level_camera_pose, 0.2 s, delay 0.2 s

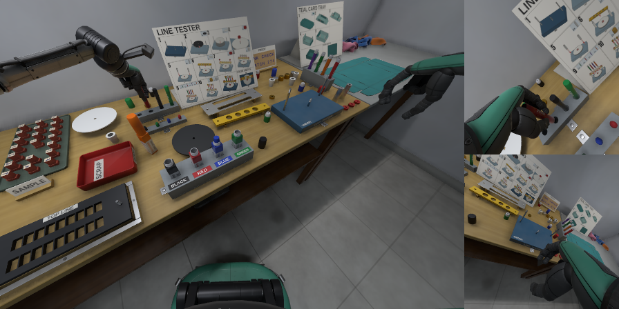R 411 223 334, 0 100 0, -23 0 97, 47, tips 15 16 125, 24 77 125, 6 78 125, -9 41 66, -21 39 60. L -333 323 539, 0 100 0, 29 0 -96, 7, tips 16 -36 124, 24 -56 126, 6 -59 125, -10 -40 59, -21 -40 53. Base. Camera 424, 0 78 62, 100 -1 0
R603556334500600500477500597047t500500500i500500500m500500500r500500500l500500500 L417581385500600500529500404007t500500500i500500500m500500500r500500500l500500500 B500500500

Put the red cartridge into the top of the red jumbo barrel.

Rm500499500 L427569373500600500529500404000t501488496i499505498m500507497r500499498
